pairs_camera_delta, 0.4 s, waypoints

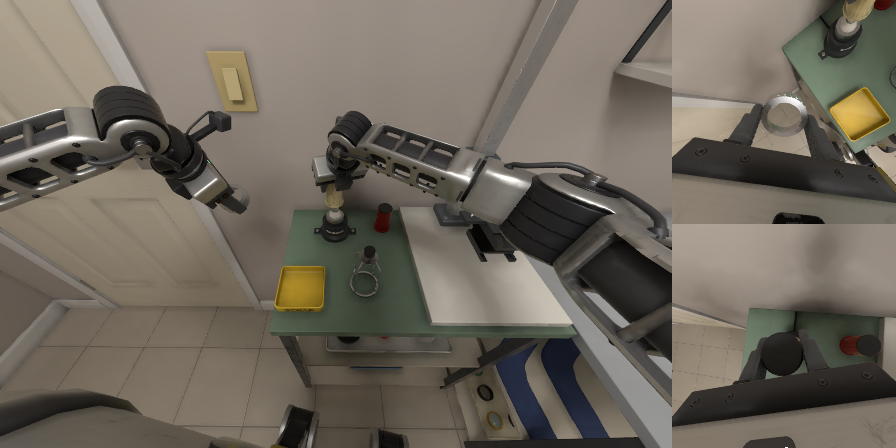R -7 -98 573, -15 23 96, 96 -21 20, 41. L -217 -56 461, 10 30 95, 65 70 -28, 59. Base. Head 11 45. Camera 506, 0 -70 -71

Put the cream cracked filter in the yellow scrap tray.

R: position x=-28 y=+23 z=-78 rotation rx=-0.3 ry=-3.6 rz=-3.5 grip=-14 | L: position x=+0 y=+0 z=+0 grip=-14 | base forward=+0 left=+0 turn_left=+0.0 | head pan=+0.0 tilt=-0.1
